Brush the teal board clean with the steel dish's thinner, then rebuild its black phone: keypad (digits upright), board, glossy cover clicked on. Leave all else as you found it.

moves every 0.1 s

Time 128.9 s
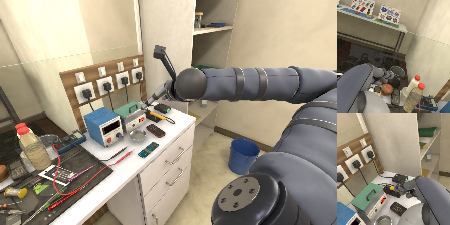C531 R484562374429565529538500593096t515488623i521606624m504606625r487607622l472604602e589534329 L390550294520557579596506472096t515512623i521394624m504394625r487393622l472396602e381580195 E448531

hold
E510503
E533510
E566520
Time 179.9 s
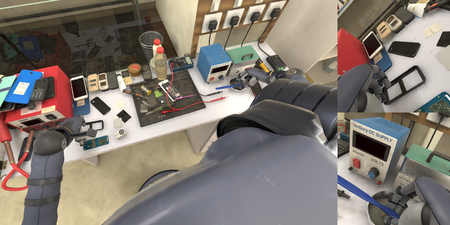C562 R587661374462592500464486592007t515536624i524558625m506559625r490543556l478542551e604603277 L412657308499600500526500403033t516486609i515420609m506457574r490460566l478460559e419626206 E465562

L499501487505499482500
L500502488505499482500
L500504488505499482500
L500505488504499482500
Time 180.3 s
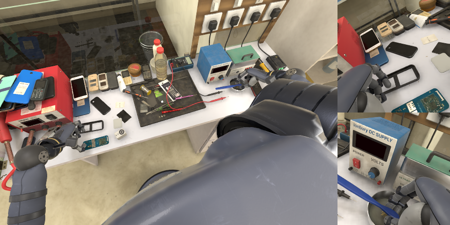C562 R587661374462592500464486592007t515536624i524558625m506559625r490543556l478542551e604603277 L413658303526596508527501404033t516486609i515421609m506457574r490460566l478460559e418624197 E465562

L500504490504499484500
L500504492503499488500
L500503495502499492500
L500501498501500496500
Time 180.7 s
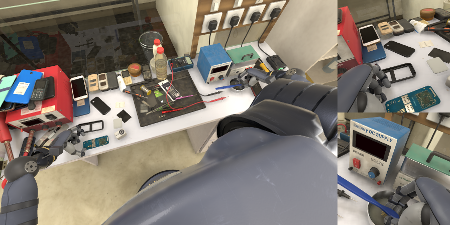C562 R588661374462592500464486592007t515536624i524558625m506559625r490543556l478542551e604603277 L414659299544589513529500404033t516486609i515421609m506457574r490460566l478460559e417624192 E465562

hold
L500500500500500500500
hold
Lt500498499
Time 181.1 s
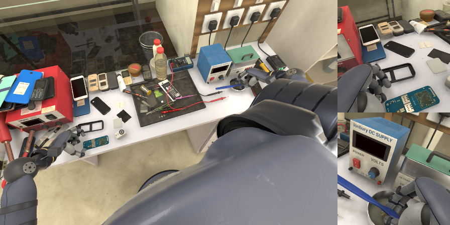C562 R587661374462592500464486592007t515536624i524558625m506559625r490543556l478542551e604603277 L414659299545588514529500404033t516486609i515421609m506457574r490460566l478460559e417623192 E465562

R500497500 Lt500497499i500503499
R501492500 Lt500498497i500502498
R500484500500500501500 Lt500497499i500504499m500500499
R498479497 Lt500500499i500500499m500499500
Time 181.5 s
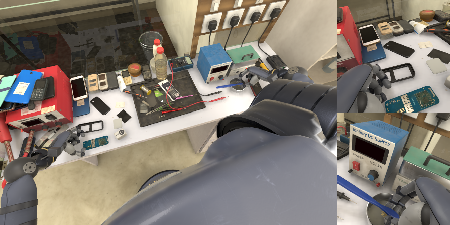C562 R587657373461592499464486592007t515536624i524558625m506559625r490543556l478542551e605602276 L414659299545588513529500404028t516483607i516423608m506457574r490460566l478460559e417623192 E465562

R494479489500499500500 L501504500
R488482481500496500500 L501508499m500500501
R479487472501492499500 L501512499500499500500
R469491466502489498500 L501514499
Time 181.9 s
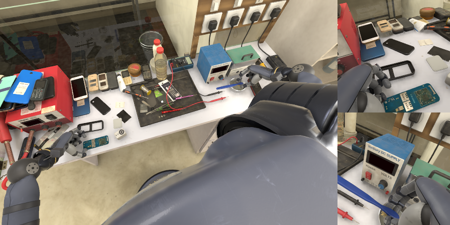C562 R582649365462593498458486590007t515536624i524558625m506559625r490543556l478542551e608599268 L414663299545588514529500404029t516484607i516423607m506456574r490460566l478460559e418624192 E465562

R462494466503487498500 L501513499
R458495469504485498500e500497482 L500510500
R456497472504484497500 L500506500
R454498473503484497500 L500503500
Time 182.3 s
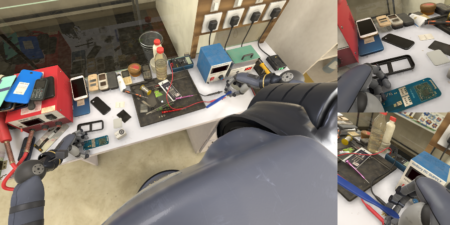C562 R564647351468595495439483578007t515536624i524558625m506559625r490543556l478542551e608597259 L414667299545588514529500404029t516484607i516423607m506457575r490460566l478460559e419624192 E465562

R453498475503484497500 L500502500
R452498476503484497500
R451499478503484498500
R451500479503484498500
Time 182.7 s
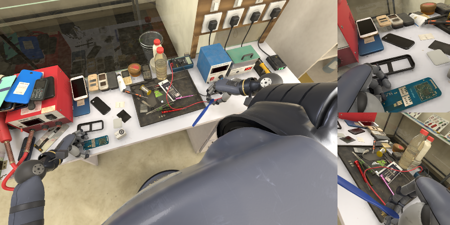C562 R543646340474596493421483559007t515536624i524558625m506559625r490543556l478542551e607598259 L414667299545588514529500404029t516484607i516423607m506457575r490460566l478460559e419624192 E465562

R451500480503485497500
R451499480503485497500
R450500481504484497500
R450501481504484497500 Lt499500500
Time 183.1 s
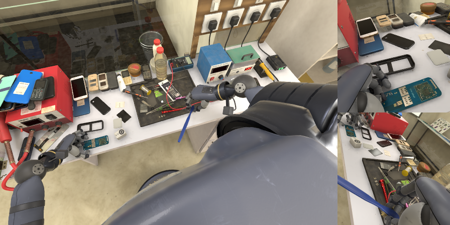C562 R521647331481598493409485538007t515536624i524558625m506559625r490543556l478542551e606601269 L414667299545588514529500404029t516484607i516423607m506457575r490460566l478460559e419624192 E465562

R450501482503485497500
R449501483503485497500e476523531
R449501483503484498500i498490496e468526530
R449502483503484498500e463526529
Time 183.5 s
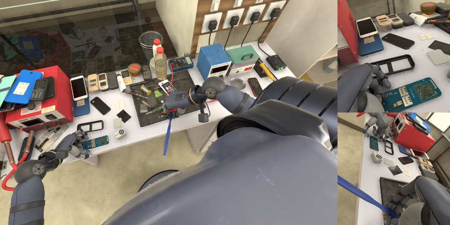C562 R499647323487599494402488514007t515536624i524558625m506559625r490543556l478542551e595611283 L414667299545588514529500404029t516484607i516423607m506457575r490460566l478460559e419624192 E465562

R449503483503485497500e458525528
R449502484503485497500e453523526
R449503484503486498500e450521521
R449504484503489498500e449518515 Lt499499500
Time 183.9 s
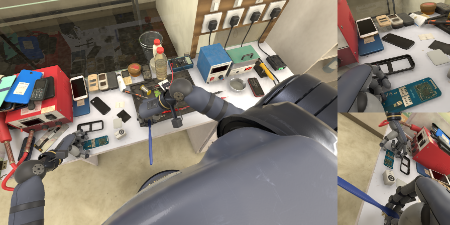C562 R476649316493600497401493491007t515536624i524558625m506559625r490543556l478542551e575621294 L414667299545588514529500404029t516484607i516423607m506457575r490460566l478460559e419624192 E465562

R449503485502493499500e449515508
R449503486e450513502
R449505485500499500500e452510498 Lt499500500
R449505485e452507496
